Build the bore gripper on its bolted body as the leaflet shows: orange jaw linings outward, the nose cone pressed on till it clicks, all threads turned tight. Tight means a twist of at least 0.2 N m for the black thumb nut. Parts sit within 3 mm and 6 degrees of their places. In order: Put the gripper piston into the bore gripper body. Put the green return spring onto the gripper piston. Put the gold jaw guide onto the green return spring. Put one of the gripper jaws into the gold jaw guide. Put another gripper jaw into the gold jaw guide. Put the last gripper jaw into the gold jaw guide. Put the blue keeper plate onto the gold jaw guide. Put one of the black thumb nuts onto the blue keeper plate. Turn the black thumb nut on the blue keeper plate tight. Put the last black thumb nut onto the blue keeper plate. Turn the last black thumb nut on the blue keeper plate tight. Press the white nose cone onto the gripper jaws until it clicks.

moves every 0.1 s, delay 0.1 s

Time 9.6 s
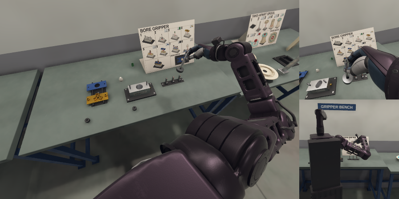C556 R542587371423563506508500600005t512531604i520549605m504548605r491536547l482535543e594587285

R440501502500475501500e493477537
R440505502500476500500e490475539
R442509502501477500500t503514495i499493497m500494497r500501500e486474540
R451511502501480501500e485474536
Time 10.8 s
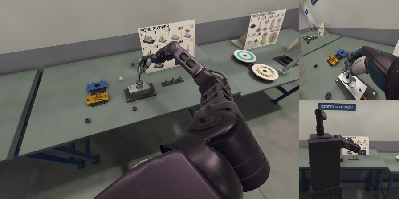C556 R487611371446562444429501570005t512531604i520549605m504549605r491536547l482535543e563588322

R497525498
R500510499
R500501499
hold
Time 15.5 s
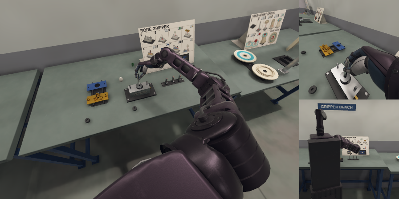C556 R485619371460583461427496568005t513531604i520549605m506549606r491536547l482535543e563589321

R499502499
R499503499
R499504499
hold
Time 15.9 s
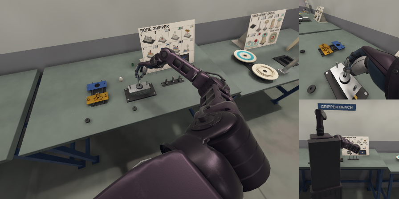C556 R485620371460583462427496568005t513531604i520549605m506549606r491536547l482535543e562589321

R499500499
R499499499
R499499498
R499498497
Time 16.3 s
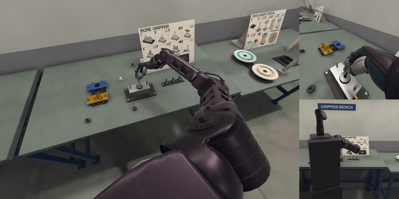C556 R485621371460583462427496568005t513531604i520549605m506549606r491536547l482535543e562590321

R500498497
R501498498
R502499499
hold
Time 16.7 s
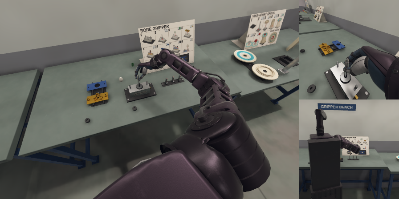C556 R485621371460583462427496568005t513531604i520549605m506549606r491536547l482535543e562590321

R501499500
R500498501
R499498501
R498499499
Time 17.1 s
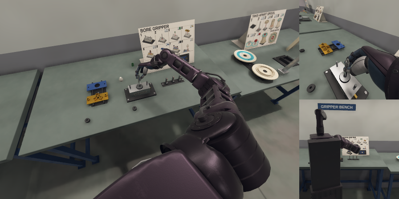C556 R485621371460583462427496568005t513531604i520549605m506549606r491536547l482535543e562589321

R498499498
hold
R500498498
hold
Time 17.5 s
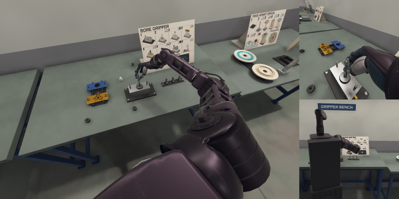C556 R485621371460583462427496568005t513531604i520549605m506549606r491536547l482535543e562590321

Rt503514495m499493497
hold
hold
hold
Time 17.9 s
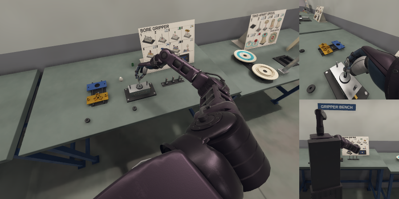C556 R485621371460583462427496568005t513531604i520549605m506548606r491536547l482535543e562590321

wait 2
R500502498
R500506498
R500509499
R499510499
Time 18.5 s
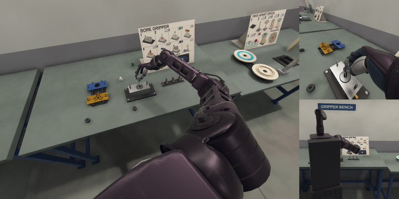C556 R485623371460583462427496568005t513531604i520549605m505548606r491536547l482535543e562590321

R499511499
R499511498
R500508498
R500506499
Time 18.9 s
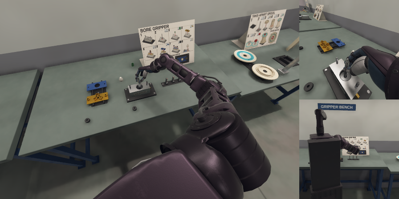C556 R485628371460583462427496568005t513531604i520549605m505548606r491536547l482535543e561592320

R500503499
R500501499
R500500499
hold
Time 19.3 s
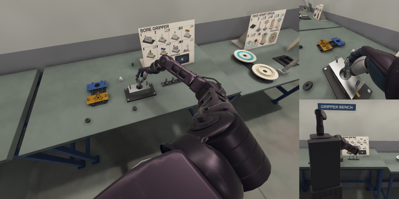C556 R485630371460583462427496568005t513531604i520549605m505548606r491536547l482535543e560593320

hold
R499500499t501507498i499497499m500497499
Rt499500500i500499500m500499500
Rt500498500i500502500m500502500
Rt500496500i500504500m500505500
Rt500492500i500509500m500510500r500500501l500500501
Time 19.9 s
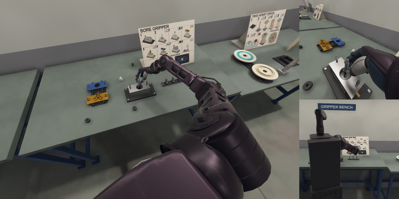C556 R485630371460583462427496568009t513528605i520550605m506549606r491536547l482535543e560593320

Rt500492499r500498505l501498503
Rt500495499i500503500m500504499r500499503l500499503
Rt500498500m500501500r500499505l501498504
Rr500499504l500499503
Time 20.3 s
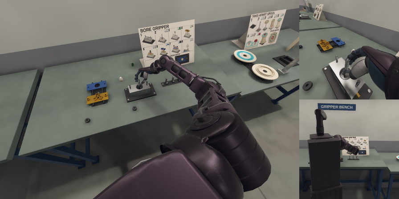C556 R485630371460583462427496568024t513521604i520558605m506558605r491535551l482534546e560593320

Rl501499503
Rr500500502
Rr500500501
Rl500500501
R502496502
R507490507
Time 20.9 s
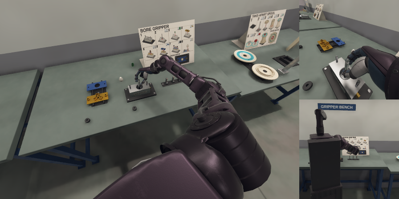C556 R485630371460583462427496568024t513521605i520557605m506558606r491534555l482533550e560593320

R511486510
R510484510
R507484507
R502483501e505489504
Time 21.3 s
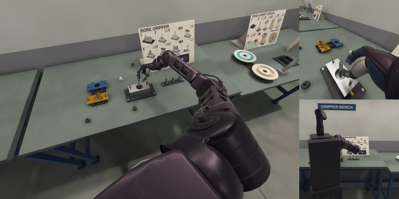C556 R489625375460583462427496568024t513521605i520557605m506558606r491534555l482533550e561591321

R499486498
R499492498
hold
hold
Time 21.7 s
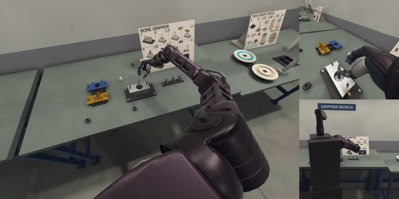C556 R489620375460583462427496568024t513521605i520557605m506558606r491534555l482533550e562588322

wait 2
Ri500501501
Rt499497501i499505502m499496498
Rt499488501i497515502m499486488
Rt499477501i495524500m499480473
Rt500474498i494525497m500485465
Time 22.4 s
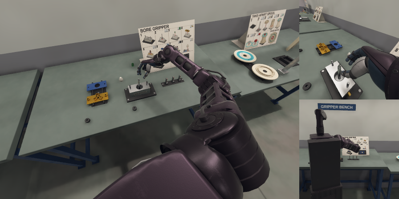C556 R489620375460583462427496568029t512517606i519564607m505552602r491534555l482533550e562588322

Rt501481497m501493472
Rm501498487
Rm500499495
Rm500500497
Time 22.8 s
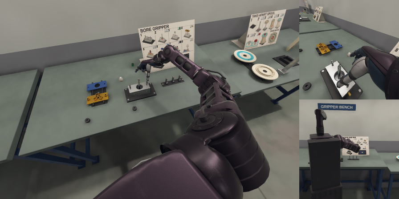C556 R489620375460583462427496568059t513491604i513588604m505536566r491534555l482533550e562588322

R501499500500501500500t500505501i500495501
R507498505500508500500t500511501i500488501
R514496510499516500500t500515501i500487501
R519495513499523501500t499512500i499488500
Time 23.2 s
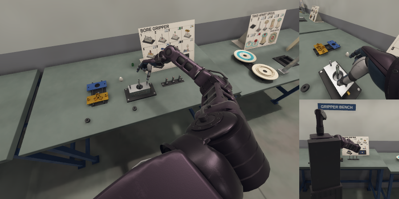C556 R491620377457583465432497574047t513498605i513579605m505536563r491534555l482533550e564587322

R521495514499527502500t499511500i499488500
R521495514499528502500t500512500i500489500
R519494514499527501500t501508500i501494500m500500499
R516494512499522501500t500501500i500496500m500500499
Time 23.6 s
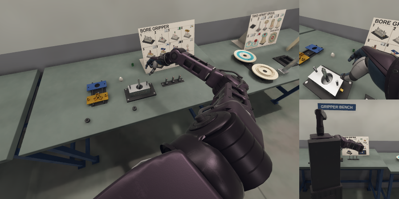C556 R500617384445582482465497594025t512513605i513565606m505536563r491534555l482533550e573583318

R514495510499516502500t500502500m500501500
R508498506500509501500t500506499i500492499m500501500
R502499502500503500500t501519496i502481495m500500498r500500498l500500498
Rt500501500i500501500m500500501r500500501l501500500
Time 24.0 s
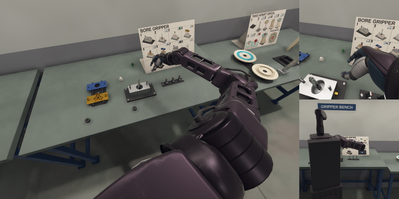C556 R505616388441581493484497599018t513518604i513559605m505537562r491534555l482533550e577579316

Rt500495501r500500501
Rm500500501l500500501
hold
R499500499
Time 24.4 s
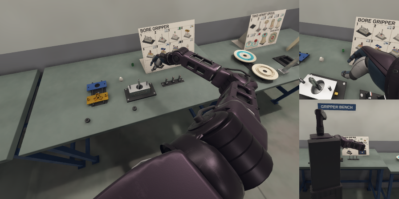C556 R505616388441581492484498599020t513517605i513562605m505537562r491534556l482533550e577579316

hold
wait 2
B502502500
B509507499
B518514498
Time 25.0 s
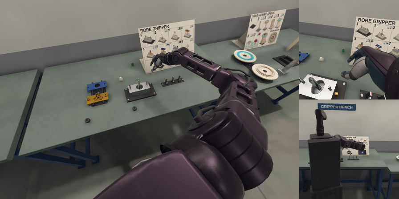C556 R504616388441580492484497599020t513516605i513562605m505537562r491534556l482533550e577580316

B527521497
R495501501 B536528496
B543533496
B548537495
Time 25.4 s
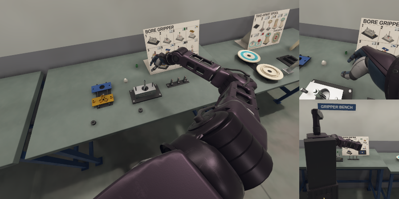C556 R504616388441580492484497599020t513516605i513562605m505537562r491534556l482533550e576580317

B551538495
B552539495
B552540495
B549538495
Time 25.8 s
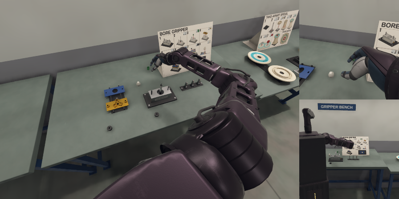C556 R504616388441581492484497599020t513516605i513562605m505537562r491534556l482533550e577580317

B544534495
B539530496
B531524497
B522517497
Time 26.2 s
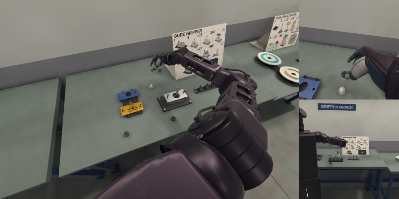C556 R505616388441581492484498599020t513516605i513562605m505537562r491534556l482533550e578580316

R502499498 B513510498
hold
hold
hold
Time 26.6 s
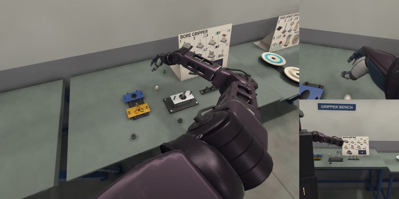C556 R505616388441581492484498599020t513516605i513562605m505537562r491534556l482533550e578579316

hold
hold
hold
hold
